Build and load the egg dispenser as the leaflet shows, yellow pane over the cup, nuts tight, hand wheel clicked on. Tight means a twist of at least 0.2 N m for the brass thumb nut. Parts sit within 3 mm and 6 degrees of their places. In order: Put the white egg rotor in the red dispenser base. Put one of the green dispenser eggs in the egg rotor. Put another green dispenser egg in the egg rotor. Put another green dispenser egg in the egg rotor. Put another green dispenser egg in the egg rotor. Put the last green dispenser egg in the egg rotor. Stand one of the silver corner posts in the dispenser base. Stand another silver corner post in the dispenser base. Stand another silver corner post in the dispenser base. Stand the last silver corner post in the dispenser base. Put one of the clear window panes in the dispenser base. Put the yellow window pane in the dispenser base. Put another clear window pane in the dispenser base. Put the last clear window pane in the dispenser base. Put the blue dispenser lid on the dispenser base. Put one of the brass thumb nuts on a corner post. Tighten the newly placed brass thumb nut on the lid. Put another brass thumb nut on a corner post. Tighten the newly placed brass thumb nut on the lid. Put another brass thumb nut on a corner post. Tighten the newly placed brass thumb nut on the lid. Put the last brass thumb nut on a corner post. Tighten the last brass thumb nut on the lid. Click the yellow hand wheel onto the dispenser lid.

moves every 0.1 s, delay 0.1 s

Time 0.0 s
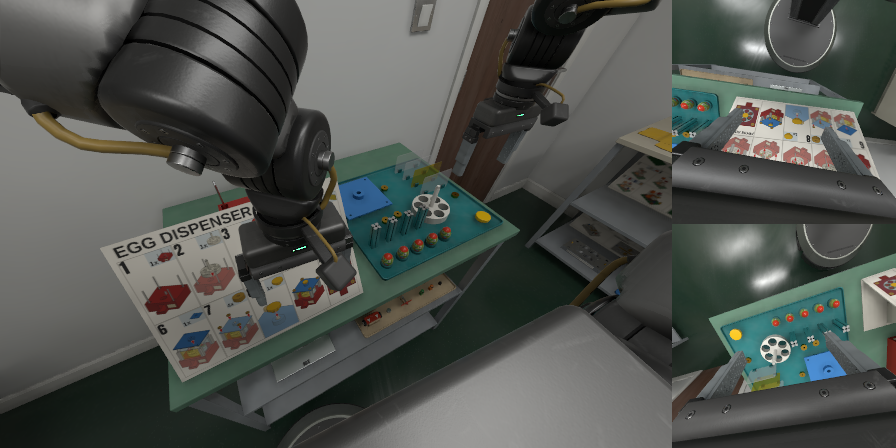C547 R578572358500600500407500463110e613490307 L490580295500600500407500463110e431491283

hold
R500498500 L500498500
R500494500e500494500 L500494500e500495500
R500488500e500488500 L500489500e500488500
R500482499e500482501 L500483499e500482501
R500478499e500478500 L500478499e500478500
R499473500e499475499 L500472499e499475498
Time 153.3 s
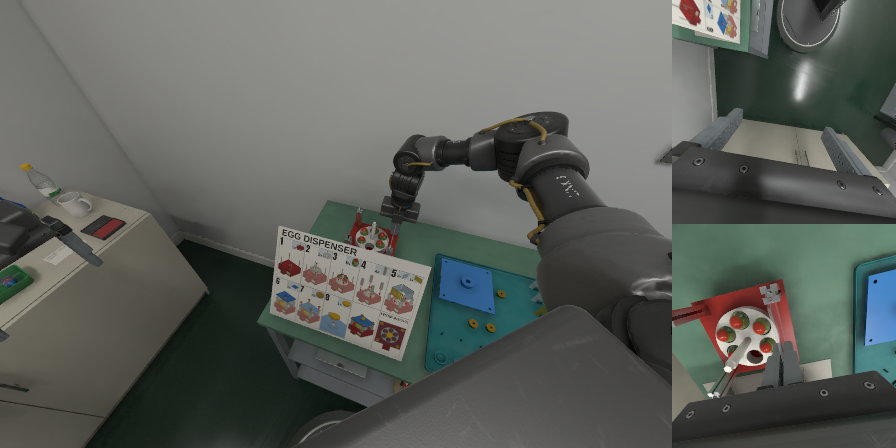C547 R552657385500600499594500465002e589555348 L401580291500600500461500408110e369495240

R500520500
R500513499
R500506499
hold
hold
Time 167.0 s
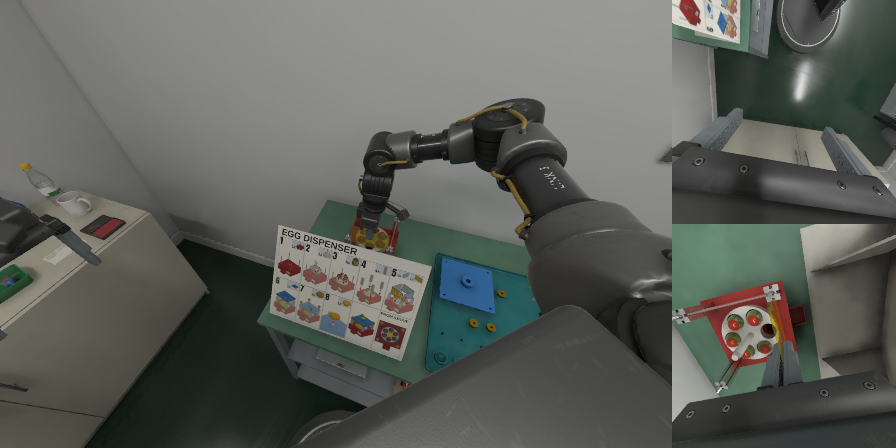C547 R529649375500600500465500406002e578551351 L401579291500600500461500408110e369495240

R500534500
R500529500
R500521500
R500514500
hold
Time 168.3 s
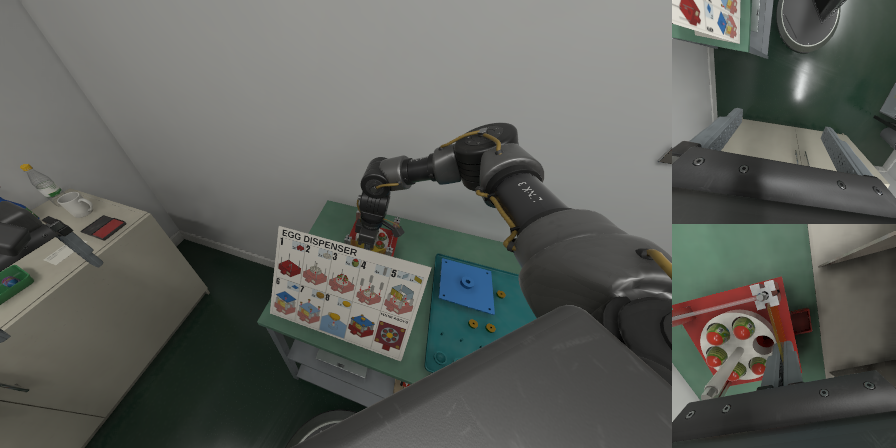C547 R529665375500600500465500406002e574562351 L401580291500600500461500408110e369495240

hold
hold
hold
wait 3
R500494500
R501485500
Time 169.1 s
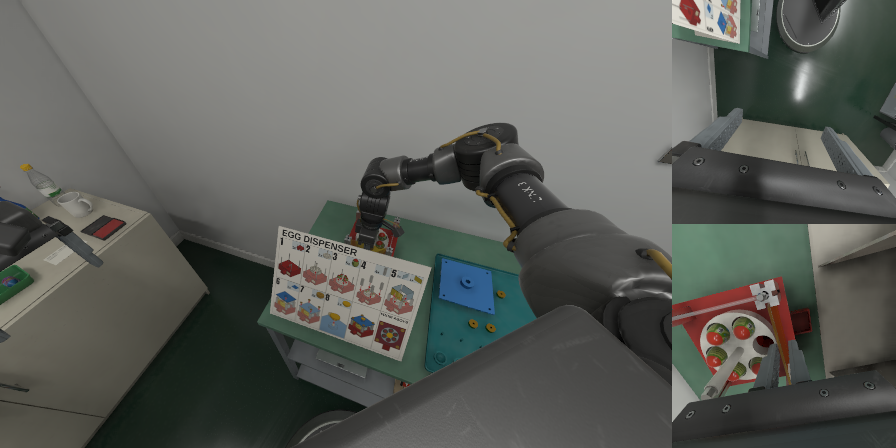C547 R529665375500600500465500406014e574562351 L401580291500600500461500408110e369495240

R503469500
R507459498
R524462494
R543475489500500499506e543481490
R556489486e552487486
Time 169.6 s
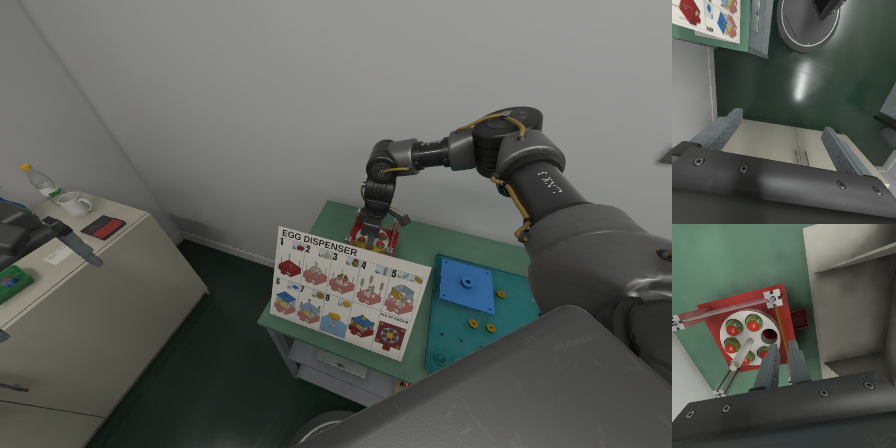C547 R533651374500600500465500406014e581553350 L401580291500600500461500408110e369495240

R559498485
R561503485
R561504485
R560505484
R559506484
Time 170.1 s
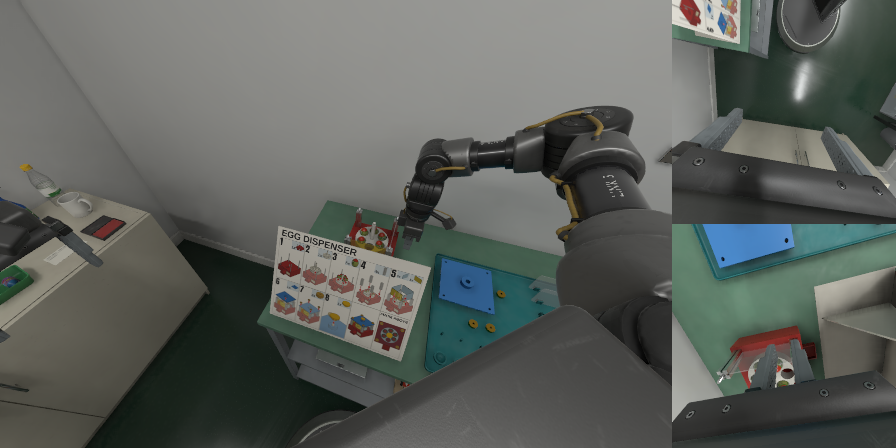C547 R561649367500600500465501406020e606550340 L401580291500600500461500408110e369495240

R560506485
R560507485e541500466
R560507485
R560507485
R559506485
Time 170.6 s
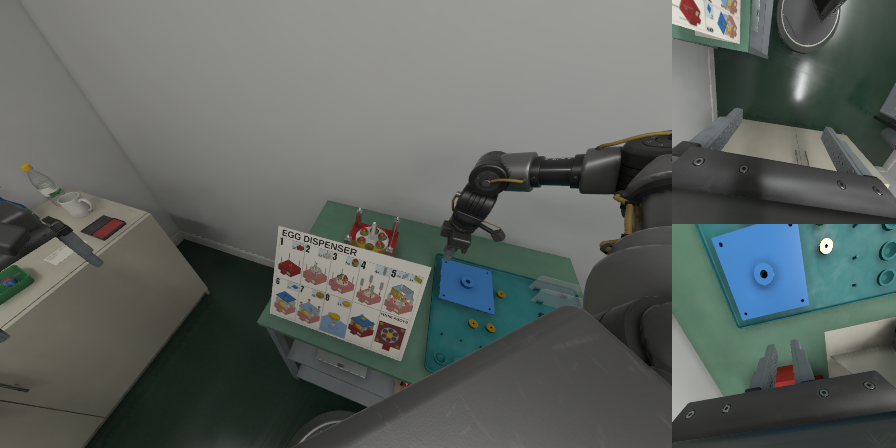C547 R590652359500600500465500406020e628552323 L401580291500600500461500408110e369495240

R560506484
R559506485
R560507485
R559507486
R560506485500500500500
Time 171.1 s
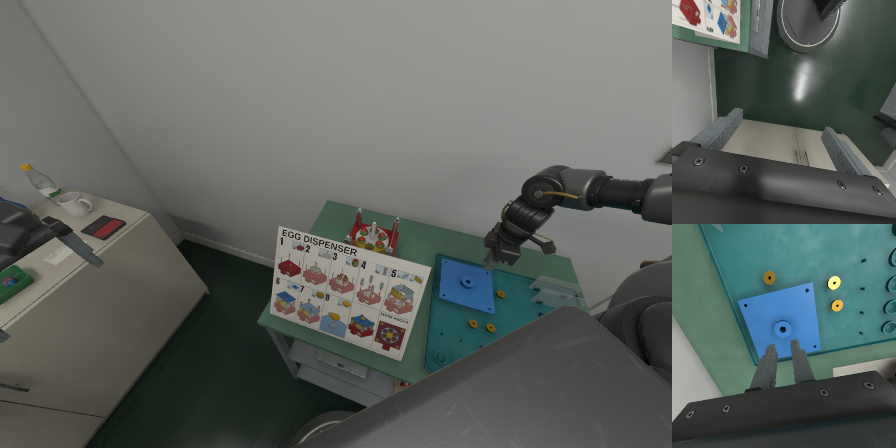C547 R619656352500600500465500406020e642554305 L401580291500600500461500408110e369495240

R560506485
R560506485
R559506485
R560506485
R560506485
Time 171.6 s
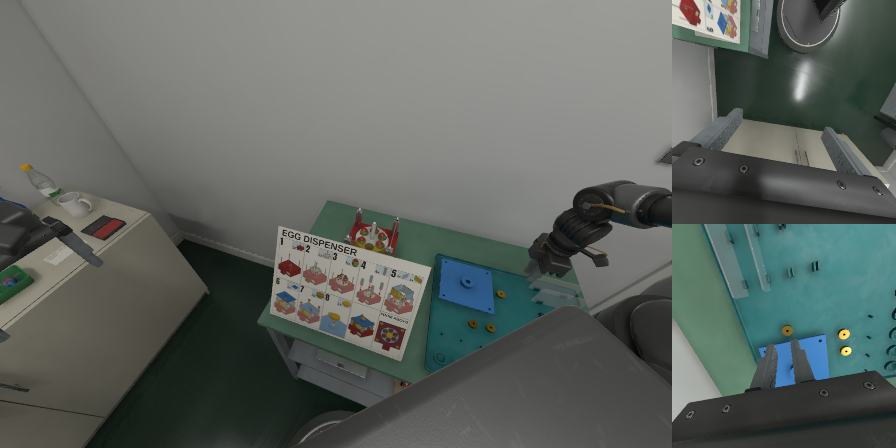C547 R649659344500600500466500406020e648555293 L401580291500600500461500408110e369495240

R559507486
R555510486
R546513489
R529516493
R513516497
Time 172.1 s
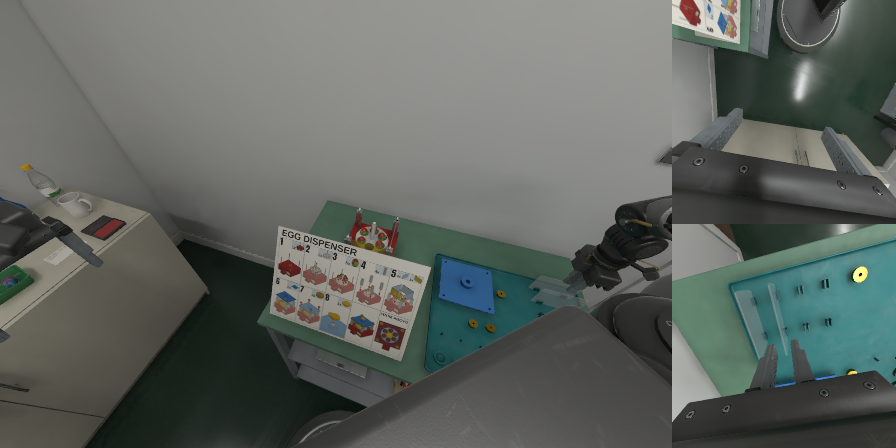C547 R676663337499600500466500406020e647556295 L401580291500600500461500408110e369495240

R502511499
hold
hold
hold
hold
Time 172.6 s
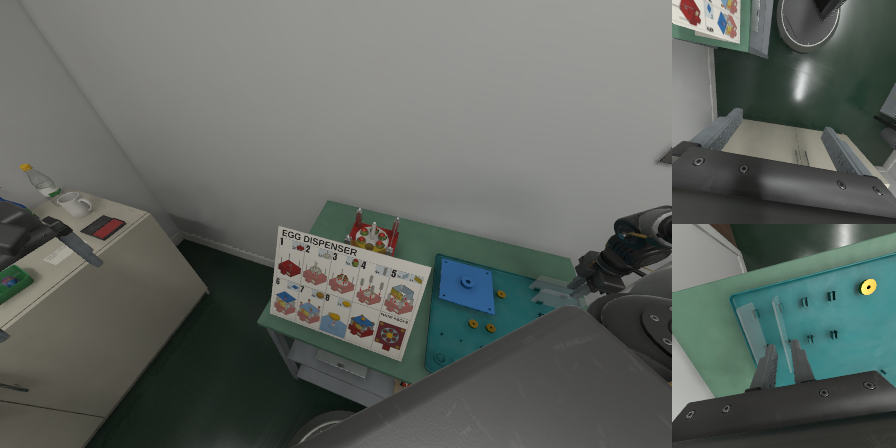C547 R679668336500600500466500406020e645558298 L401580291500600500461500408110e369495240

R500506500
R500513501
R500523501
R500529500e490520513
R499527500e492523509
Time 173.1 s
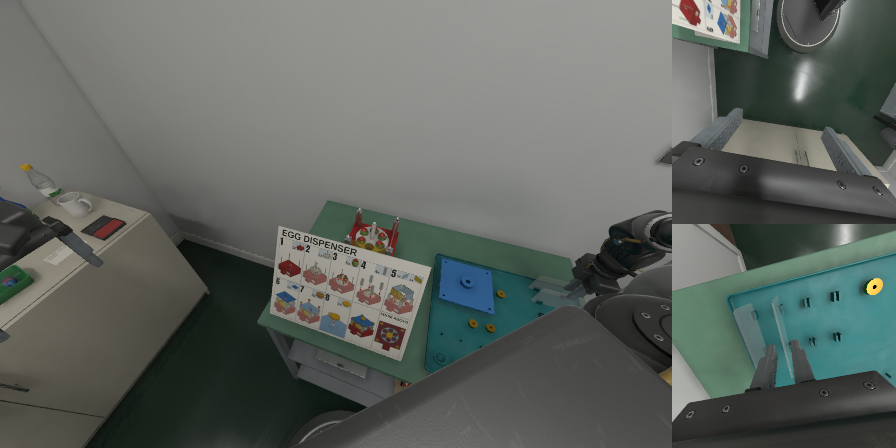C547 R679672337500600500465500406020e643560301 L401580291500600500461500408110e369495240

R500519499500501500500e494517504
R500509499
hold
hold
R499499500500500500480
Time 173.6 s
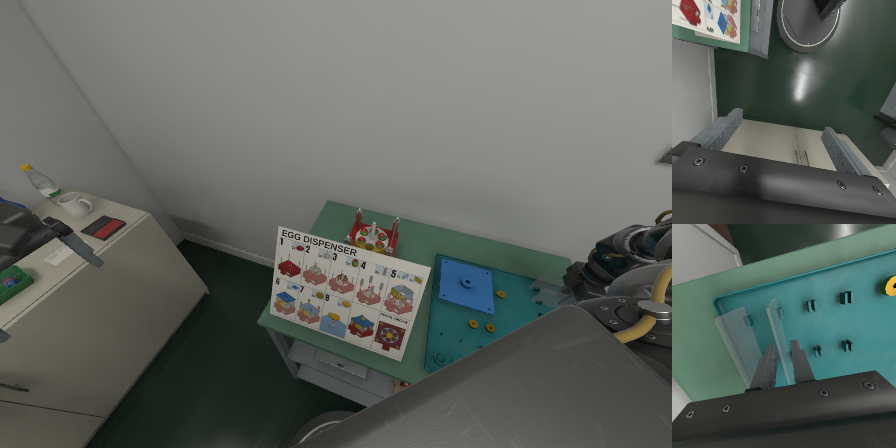C547 R679681336500600500465500406020e641568304 L401580291500600500461500408110e368495240

hold
hold
hold
hold
hold
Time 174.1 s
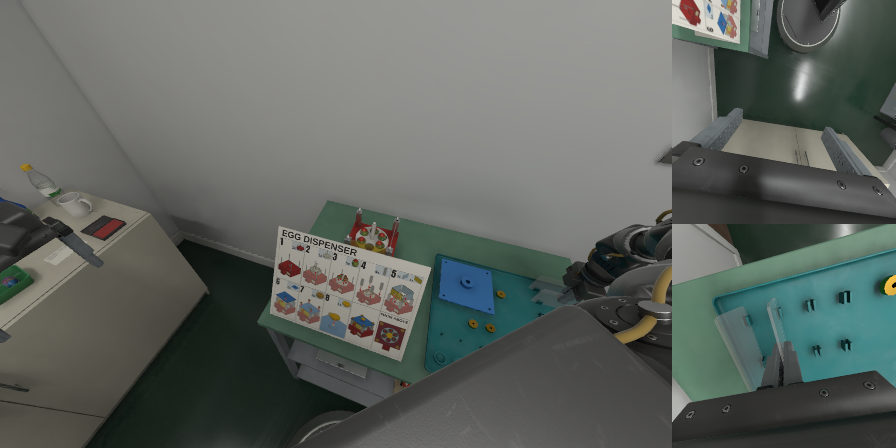C547 R679681336500600500465500406002e641567304 L401580291500600500461500408110e369495240

R500493500
R500484501
R501468501
R500456501
R496446501
